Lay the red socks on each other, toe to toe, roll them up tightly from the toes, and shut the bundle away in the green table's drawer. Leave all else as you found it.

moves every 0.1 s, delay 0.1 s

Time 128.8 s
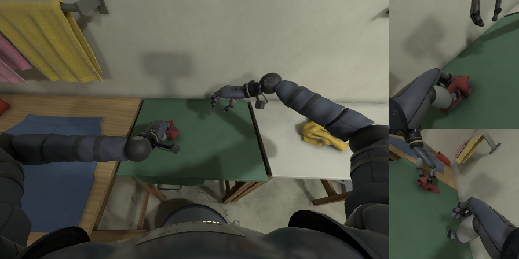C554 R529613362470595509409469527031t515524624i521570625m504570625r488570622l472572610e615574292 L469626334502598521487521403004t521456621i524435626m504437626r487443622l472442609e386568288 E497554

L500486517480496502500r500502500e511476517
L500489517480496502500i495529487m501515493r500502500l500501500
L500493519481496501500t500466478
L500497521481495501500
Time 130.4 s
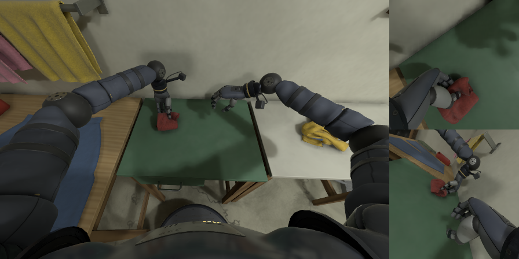C554 R529613362470595509409469527031t515524624i521570625m504570625r488570622l472572610e615575292 L468628362507577437508436423005t520458622i521437626m503440626r487446621l472445609e417564309 E497554

L499501505513500502500t495510502i500501499m501498500r501491500l500493500e486493496
L499501506513500502500t495510502l500493500
L499500505512499501500t495512501i500496499m500495499r500492500l500492500
L499499504512499501500r500497500l500495500
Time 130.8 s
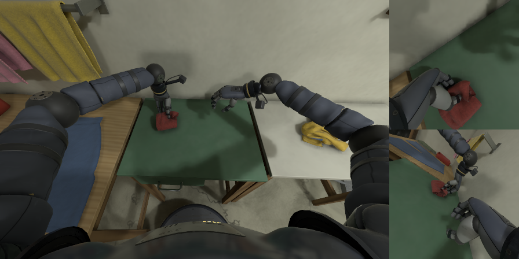C554 R529613362470595509409469527031t515524624i521570625m504570625r488570622l472572610e615575292 L468629365505588453509452413016t516468625i521438626m504437626r488437621l472437609e412562307 E497554

L499499504513500502500t498510500i500494500m500494500r500494500l500493500
L500498504512500502500t499507499m500497500r500497500l500496500
L500490504510500501500t499509499i500495500m500495500r500494500l500494500
L499481504508500501500t500506499i500496500m500496500l500496500
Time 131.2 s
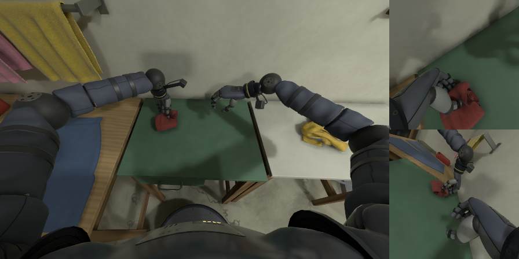C554 R529613362470595509409469527031t515524624i521570625m504570625r488570622l472572610e615575292 L468627367503595470511470405034t513480624i521431625m504431625r488431621l472429609e408560305 E497554

L499476502507500501500t500507499i500495500m500495500r500494500l500495500
L500477500506500500500t501500500
L500485499504500500500t502497501m500498500
hold
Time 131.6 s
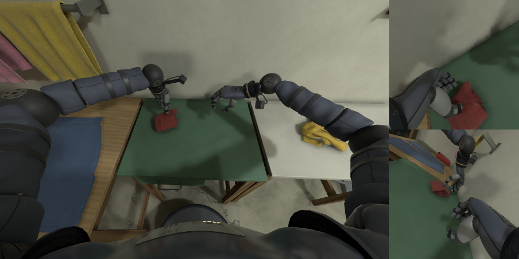C554 R529613362470595509409469527031t515524624i521570625m504570625r488570622l472572610e615575292 L467618368503598479511479403043t514485623i521427625m504427625r488425621l472424609e405557304 E497554

L500500500t501497501
hold
Lt500499500
hold
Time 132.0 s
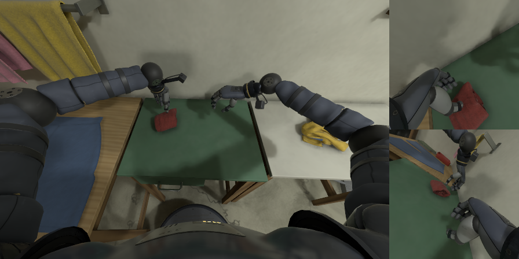C554 R529613362470595509409469527031t515524624i521570625m504570625r488570622l472572610e615575292 L467618368502598479511479403039t515480624i521426625m504426625r488425621l472424609e405557304 E497554

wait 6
R503499498500504500500 L500500499501499500500t500503500i500496500m500496500r500497500l500496500
R506498495500509500500 L500499497502498500500t500512500i500488500m500488500r500489500l500488500
R512496491499516499500 L499499494503497501500t500520500i500480500m500480500r500482500l501484498e496497498
R516494489499521499500 L499499493504496501500t500525500i500476500m500476500r500480500l501482495e496497498
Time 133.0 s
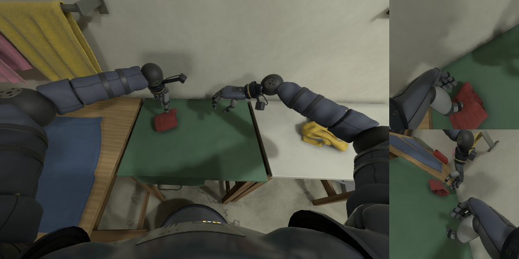C554 R531613360472595511412469536031t515524624i521570625m504570625r488570622l472572610e620572287 L467618367503598481513481403053t515487625i521419625m504419625r487418622l472415610e404556304 E497554

R519493487499525499500 L499499492504495501500r500485500e496496498
R519493486499526500500 L498500492505495501500r500490500l500493497e495499497
R518492486499527500500 L498500492505495501500r500494500
R518493486499527499500 L498500491504495501500r500497500
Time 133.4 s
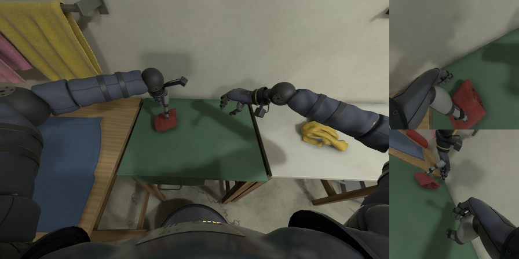C554 R540610355478596519431471566031t515524624i521570625m504570625r488570622l472572610e628566277 L466618364502599488520488403095t515508624i521398625m504398625r487399622l473401605e402556303 E497554

R519493488499528499500 L498500491504495502500l500499500
R520493488499528500500 L499500492504494502500
R519492488499527500500 L499500492505494501500l499498499
R519492488499527499500 L499500491505495501500
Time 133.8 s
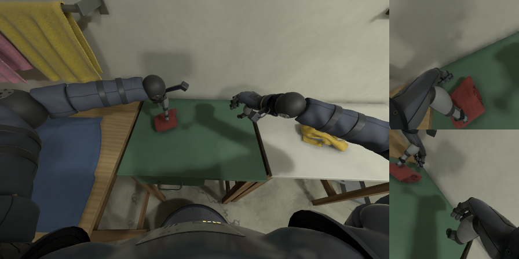C554 R548607349488596525463473589031t515524624i521570625m504570625r488570622l472572610e631566271 L466618361501600495529495404095t515508624i521398625m504398625r487397622l473400604e401556302 E497554

R518492489499527499500 L498500491504495502500
R517494490499525499500 L498501492504495502500
R513496492499518499500e497501506 L499504493504496501500
R508498495499512499500e499498506 L499508494504497501500
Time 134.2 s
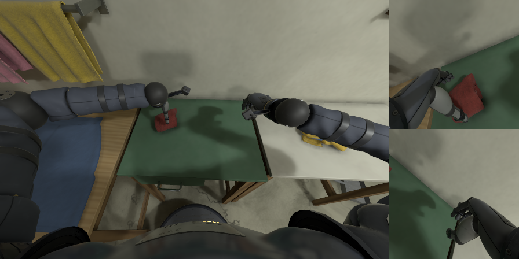C554 R556604345499596527498473596031t515524624i521570625m504570625r488570622l472572610e631567272 L465618358499600502536502407095t515508624i521398625m504398625r487397622l472401605e401558302 E497554

R503499498e498499505 L499515497502498501500
R500499500500502500500 L500522498500499500500
R500500500 L500525499500499500500e504510501
L500524500e504509501
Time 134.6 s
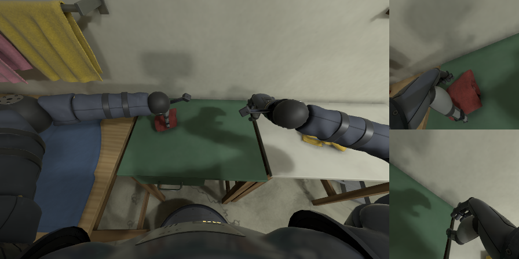C554 R558603344501596526505474596031t515524624i521570625m504570625r488570622l472572610e630566273 L465627356498600504538505408095t515508624i521398625m504398625r487397622l472401605e402562302 E497554

L500518500
L500512500t500495500i500505500m500504500r500504500l500505502
L500506500t500487500i500513500m500512500r500512500l500512504
Lm500512500l500512503
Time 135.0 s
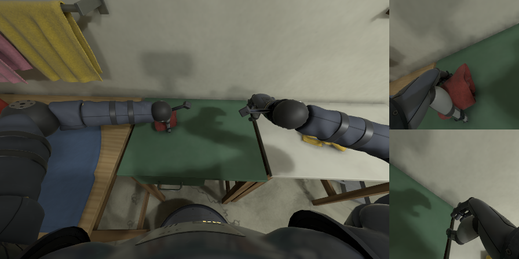C554 R558603344501597526505474596031t515524624i521570625m504570625r488570622l472572610e630566273 L465632356498600505538505408087t515505624i521404626m504402625r487402622l473408608e403564302 E497554

Lt500487500i500511500m500512500r500511500l500513501
Lt500486500i500512500m500512500r500512500l499507499
Lt500485500i500512500m500512500r500512500
Lt500486501i500511500m500512500r500512500l499506499
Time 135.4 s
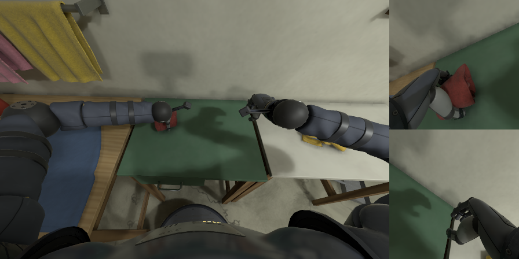C554 R558603344501597526505474596031t515524624i521570625m504570625r488570622l472572610e630566273 L465632356498600504538505408062t515494624i521417626m504416625r487416622l473422610e403564302 E497554

Lt500487500i500512500m500512500r500512500l500509500
Lt500489500i500511500m500511500r500512500l500505500
Lt500489500i500506500m500505500r500506500l500504500
Lt500497500m500501500r500506500l500504500
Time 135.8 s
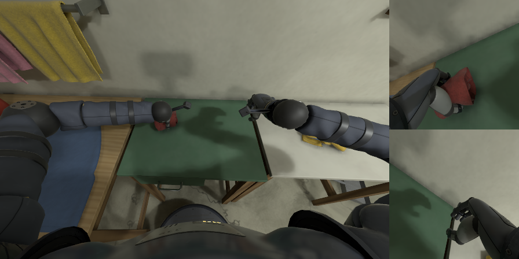C554 R558603344501597526505474596031t515524624i521570625m504570625r488570622l472572610e630566273 L465632357498600504538505408037t514483625i521431626m504430625r487430622l472429609e403564302 E497554

Lt502482496i500510497m500505498r500506500l500506500
Lt504465488i499521493m501512496r500507500l500506500
Lt505456481i499525491m501514495
Lt503471487i499518494m500511497r500504500l500504500
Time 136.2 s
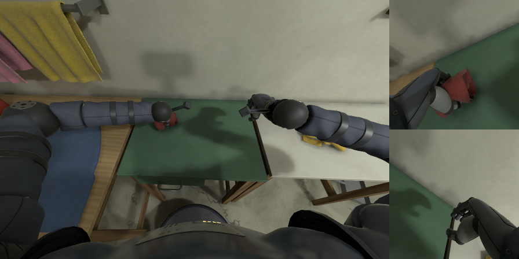C554 R558603344501597526505474596031t515524624i521570625m504570625r488570622l472572610e630566273 L465633356498600505538505408012t516465621i520439623m504437623r487437622l472435609e403564302 E497554

Lt502480492i500515495m500507498r500504500l500504500
Lt501488496i500513497m500506499r500504500l500504500
Lt501493499i501511498m500505500r500505499l500505500
Lt500497500i500508499m500504500
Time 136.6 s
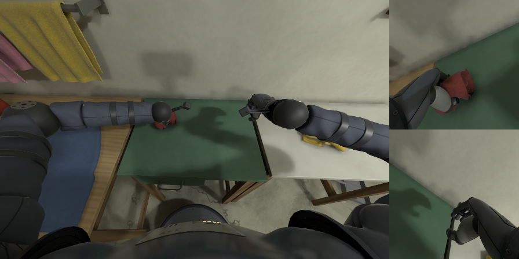C554 R558603344501597526505474596031t515524624i521570625m504570625r488570622l472572610e630566273 L465632357498600505538505408010t516464621i520439625m504438624r487441622l472440609e403564302 E497554

Lt500498500r500504499l500504500
Lt499498500i500506499m500503500r500504500
Lt499499500i500505499
Lt499499500i500504499m500502500
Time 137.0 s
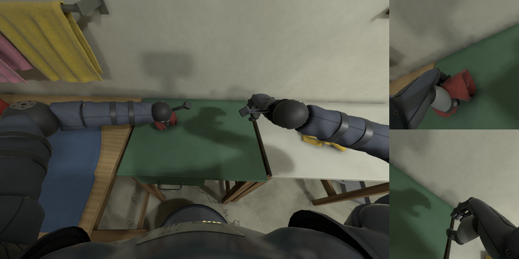C554 R558603344501597526505474596031t515524624i521570625m504570625r488570622l472572610e630566273 L465632357498600505538505408013t516469624i521441625m504440625r487445622l472444609e403564302 E497554

L500498500r500502499l501501500
L500493500t500498500
L500487500t500498500i500503500
L500481499t500498500
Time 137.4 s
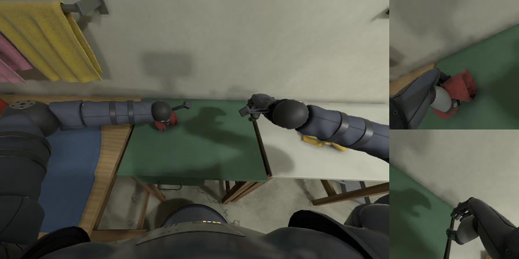C554 R558603344501597526505474596031t515524624i521570625m504570625r488570622l472572610e630566273 L465631356498600505539505408015t516472624i521441625m504441625r487446621l473445609e402563302 E497554

L500478497501503500500r501502500l500501500
L500477494502506500500m500502500e491487496
L500476490503510500500l500502500e487485493
L499476487503514501500e482486489
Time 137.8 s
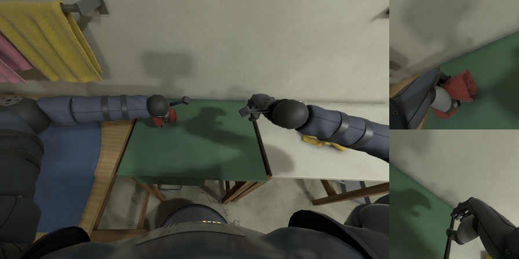C554 R558603344501597526505474596031t515524624i521570625m504570625r488570622l472572610e630566273 L465621355498600507533507406016t516473625i521442626m504442625r488447622l473446609e398558300 E497554

L498476485504515501500i500503499r500502500e479486486
L499476484504516501500e479485485
L499477485504516501500
L499479486504515500500
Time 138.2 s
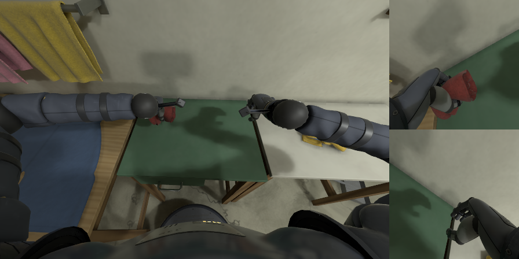C554 R558603344501597526505474596031t515524624i521570625m504570625r488570622l472572610e630566273 L464609348499599514507514401015t516473625i521442626m504442625r488449622l473447609e390552294 E497554

L500484489503511500500
L500490493502507500500
L500495497
L500498500500501500500
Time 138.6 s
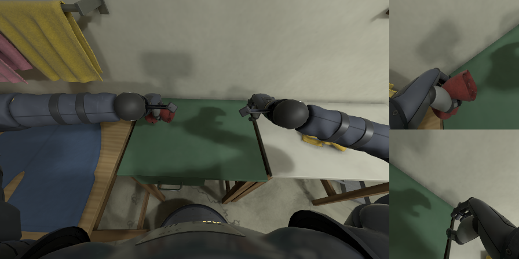C554 R558603344501597526505474596031t515524624i521570625m504570625r488570622l472572610e630566273 L464605345501598518496518402015t516473625i521442626m504442625r488449622l473447609e385550290 E497554

hold
hold
hold
hold
hold
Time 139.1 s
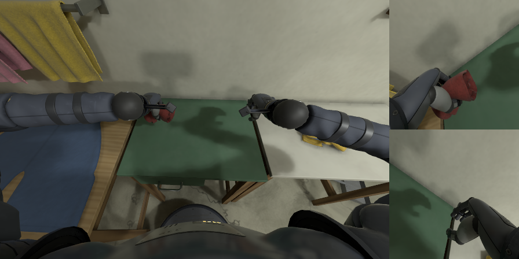C554 R558603344501597526505474596031t515524624i521570625m504570625r488570622l472572610e630566273 L464604345501598517495517402015t516473625i521442626m504442625r488449622l473447609e385550290 E497554

hold
hold
L500500499
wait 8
B499500500
B498500500
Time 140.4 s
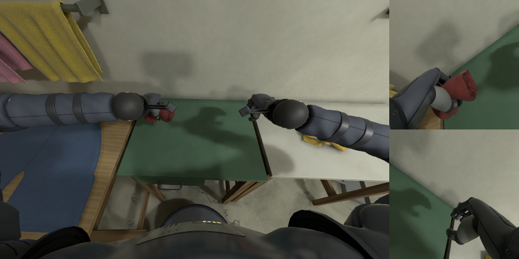C554 R558603344501597526505474596031t515524624i521570625m504570625r488570622l472572610e630566273 L464604344501598517495517402015t516473625i521442626m504442625r488449622l473447609e385550290 E497554

B496500500
B495500500
B494500500
B493500500
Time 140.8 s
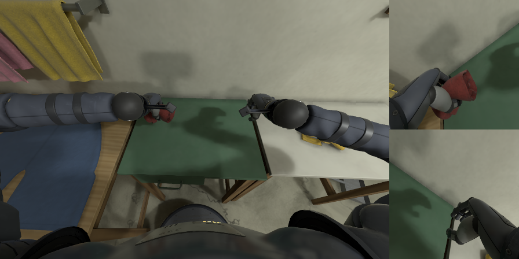C554 R558603344501597526505474596031t515524624i521570625m504570625r488570622l472572610e630566273 L464604345501598517495517402015t516473625i521442626m504442625r488449622l473447609e385550290 E497554

B492500500
B492500500
B491500500
B490500500
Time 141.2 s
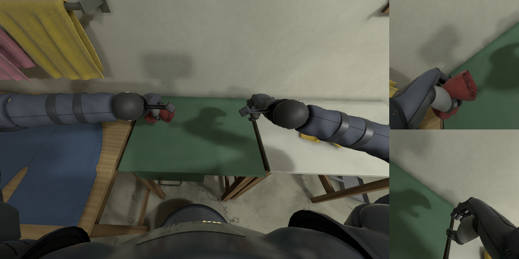C554 R558603344501597526505474596031t515524624i521570625m504570625r488570622l472572610e630566273 L464604344501598517495517402015t516473625i521442626m504442625r488449622l473447609e385550290 E497554

B490500500
B490500500
B489500500
B489500500
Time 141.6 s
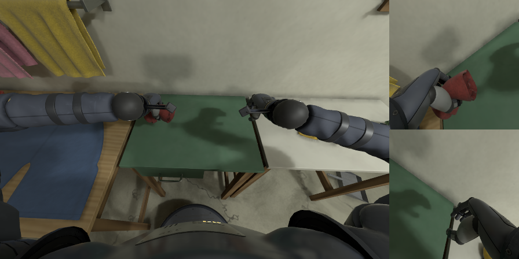C554 R558603344501597526505474596031t515524624i521570625m504570625r488570622l472572610e630566273 L464604344501598517495517402015t516473625i521442626m504442625r488449622l473447609e385550290 E497554

B490500500
B491500500
B491500500
B491500500
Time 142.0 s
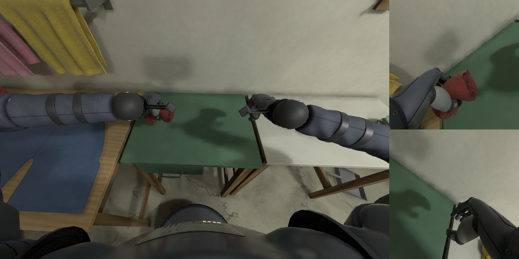C554 R558603344501597526505474596031t515524624i521570625m504570625r488570622l472572610e630566273 L464604344501598517495517402015t516473625i521442626m504442625r488449622l473447609e385550290 E497554

B492500500
B493500500
B494500500
B496500500
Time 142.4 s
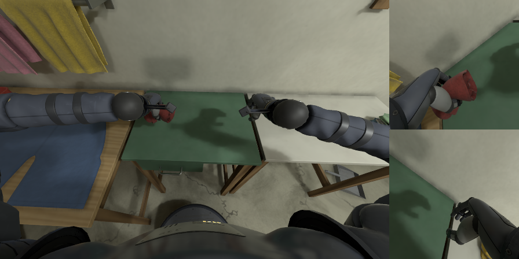C554 R558603344501597526505474596031t515524624i521570625m504570625r488570622l472572610e630566273 L464604345501598517495517402015t516473625i521442626m504442625r488449622l473447609e385550290 E497554

B497500500
hold
hold
B499500500
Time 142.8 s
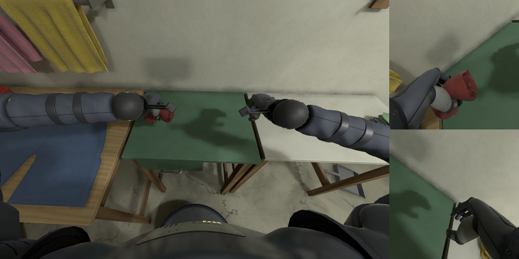C554 R558603344501597526505474596031t515524624i521570625m504570625r488570622l472572610e630566273 L464604345501598517495517402015t516473625i521442626m504442625r488449622l473447609e385550290 E497554

B498500500
B496500500
B495500500
B493500500
